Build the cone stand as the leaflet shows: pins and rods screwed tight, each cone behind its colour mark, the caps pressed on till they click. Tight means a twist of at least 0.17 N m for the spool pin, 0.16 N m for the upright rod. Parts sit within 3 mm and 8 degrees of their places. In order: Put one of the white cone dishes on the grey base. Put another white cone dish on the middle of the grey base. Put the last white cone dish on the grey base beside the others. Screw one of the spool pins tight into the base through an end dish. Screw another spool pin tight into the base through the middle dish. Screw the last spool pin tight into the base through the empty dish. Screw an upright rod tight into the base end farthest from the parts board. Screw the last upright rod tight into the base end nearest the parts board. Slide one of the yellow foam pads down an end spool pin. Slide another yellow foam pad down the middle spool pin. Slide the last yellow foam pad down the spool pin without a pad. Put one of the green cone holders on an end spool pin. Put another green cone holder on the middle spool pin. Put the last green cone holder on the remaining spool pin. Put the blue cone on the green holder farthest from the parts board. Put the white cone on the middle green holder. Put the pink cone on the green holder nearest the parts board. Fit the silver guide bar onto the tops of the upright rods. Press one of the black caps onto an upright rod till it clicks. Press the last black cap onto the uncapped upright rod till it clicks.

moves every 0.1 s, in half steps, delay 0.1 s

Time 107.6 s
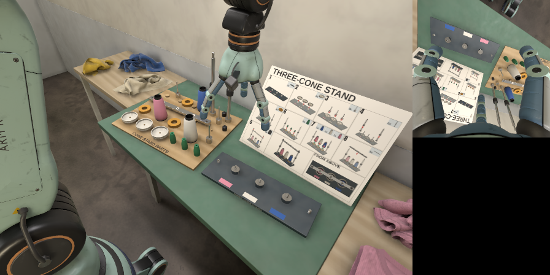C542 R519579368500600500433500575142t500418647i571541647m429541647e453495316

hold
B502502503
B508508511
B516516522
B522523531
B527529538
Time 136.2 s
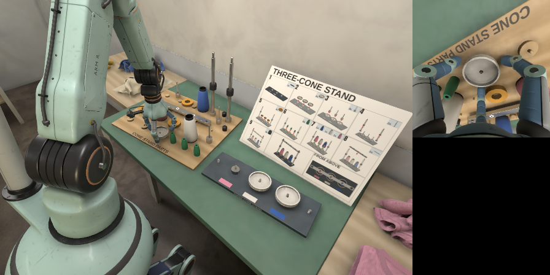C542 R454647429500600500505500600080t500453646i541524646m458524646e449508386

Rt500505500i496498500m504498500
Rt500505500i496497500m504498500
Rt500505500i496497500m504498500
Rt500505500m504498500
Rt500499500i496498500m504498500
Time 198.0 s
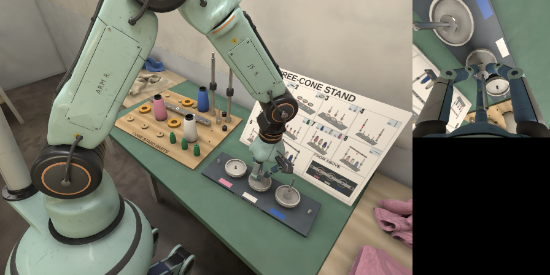C542 R542637366500600500401500517017t500486646i516509646m485509646e483509358

hold
hold
R500502500500500502500
R502506500501500504500
R504510499501500504500
R504510499
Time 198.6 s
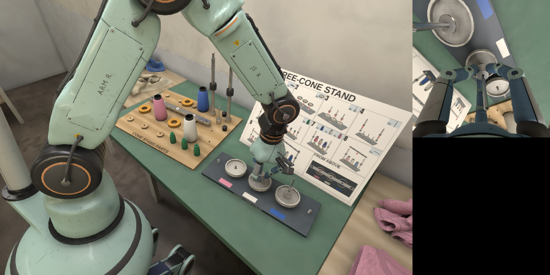C542 R542638365498600500401498517017t500486646i516509646m485509646e485511358

R502510500
R500510502
R500510500
R500510500
R500510500
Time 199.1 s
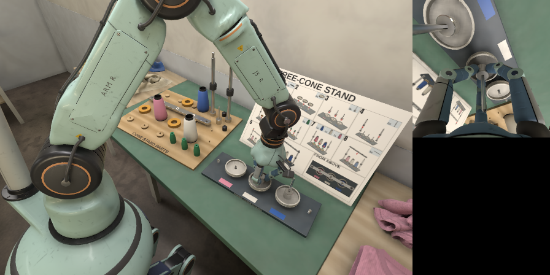C542 R542641365498600500401498517017t500486646i515509646m485508646e486512358

R500500500
hold
hold
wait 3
R500500502500504500500
R500500502500514500500t500514493i478490487m523489486
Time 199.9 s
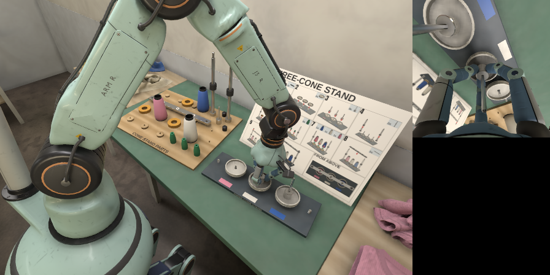C542 R542641365498600500402498517017t500486646i515509646m485508646e486512358

R498500500500550500500
R498500500498588500500
R498500500498606500500
R498500500498610500500
R498500500500612500500
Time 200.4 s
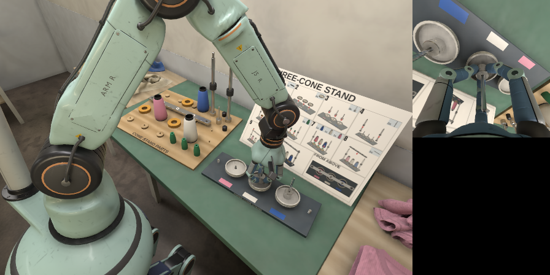C542 R542640365499600500426499567017t500486646i516509646m485508646e486512358

R498500500500612500500
R500500500500610500500
R500500502498610500500
R500500502498610500500
R500500500500610500500
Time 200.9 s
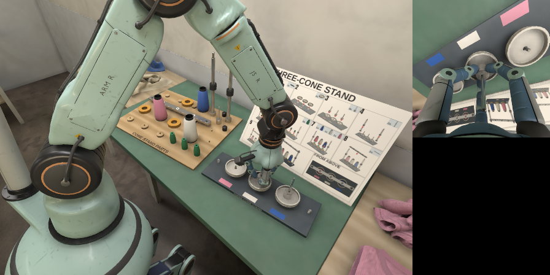C542 R542641365500600500530500595017t500486646i516509646m485509646e485511358

R500500500500612500500
R500500502500612500500
R501500502500610500500
R502500500500612500500
R502500500500610500500
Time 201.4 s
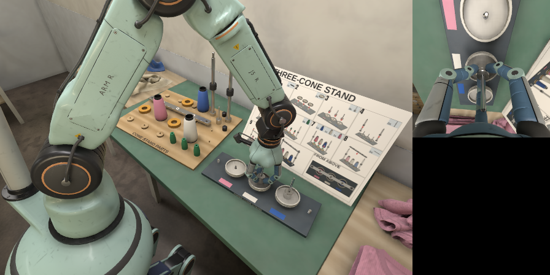C542 R541641365500600500595500532017t500486646i516509646m485509646e485511358

R502500500500610500500
R502500500500612500500
R502500500500610500500
R502500500500610500500
R502500500500610500500
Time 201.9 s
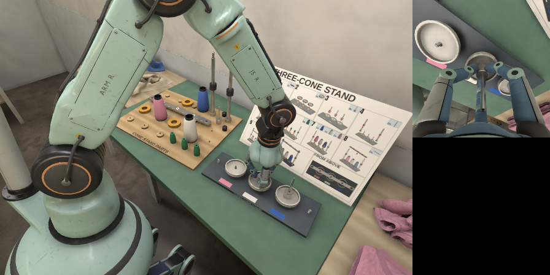C542 R541641366500600500569500428017t500486646i516508646m485509646e485511359

R502500499500612500500
R502500499500610500500
R500500498500610500500
R500500498500612500500
R500500498500612500500
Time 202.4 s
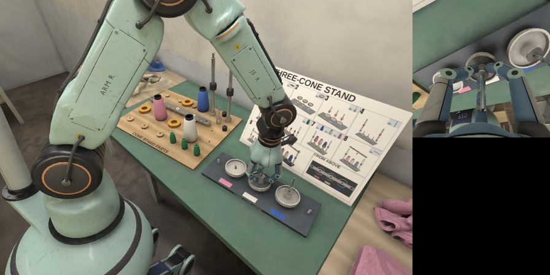C542 R542641366500600500483500401017t500485646i516508646m485508646e485511359

R500500498500610502500
R500500498500610502500
R500500498500602500500
R500500498500566500500
hold
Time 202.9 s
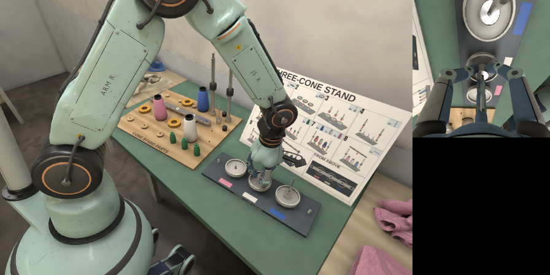C542 R542641366500600500407500463017t500486646i516509646m485509646e486512358

R498500500
Ri477492488
Rt500511494i483493491m517491490
Rt500504498i494498497m506497497
R498500500500496500500t500499500i501500500m499501500
R500502500500494500500t500497500i503502500m498502500
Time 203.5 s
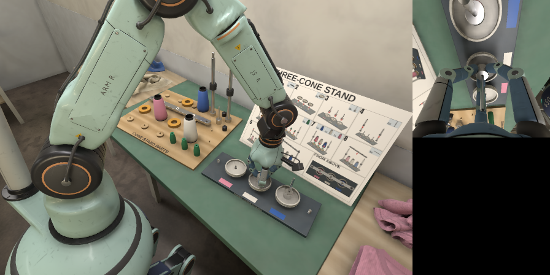C542 R542641366500600500404500472019t500484646i517509646m484509647e485511358

R500502500500488500500t500496500i504503500m496503500
R498500500500450500500t500492500i506504500m495504500
R498500501500410500500i503502501m496502500
R498500501500392500500t500496500m498501500
R498500500500388500500
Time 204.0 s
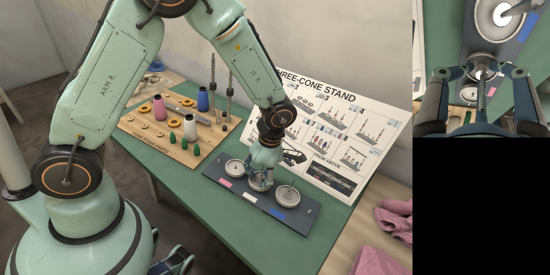C542 R542641366500600500435500424033t500476647i522512647m478512647e485512359

R500500498500388500500
R500500498500386500500
R500500498500388498500
R500500498500386498500
R500500500500386500500
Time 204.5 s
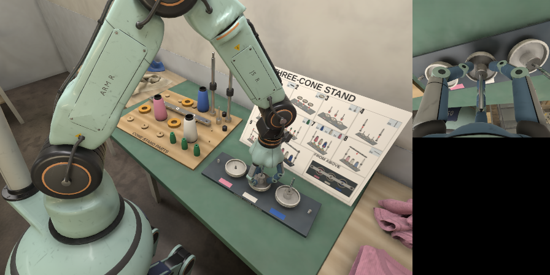C542 R542641365500600500535500406033t500476647i522512647m478512647e485511358

R500500500500388500500
R500500500500388500500
R500500500500386500500
R500500500500388500500
R500500500500390500500
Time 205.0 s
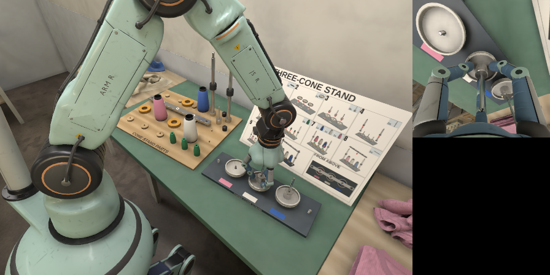C542 R542641365500600500599500484033t500476647i522512647m478512647e485511358

R500500500500388500500
R500500500500386500500
R500500500500386500500
R500500500500388500500
R500500500500388498500
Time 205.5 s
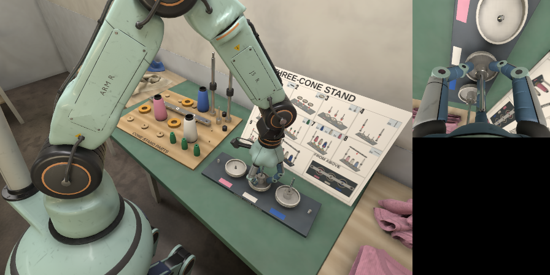C542 R542641365500600500563500578033t500476647i522512647m478512647e485511358

R500500500500388498500
R500500500500386500500
R500500500498388500500
R500500500500388500500
R500500502500386500500
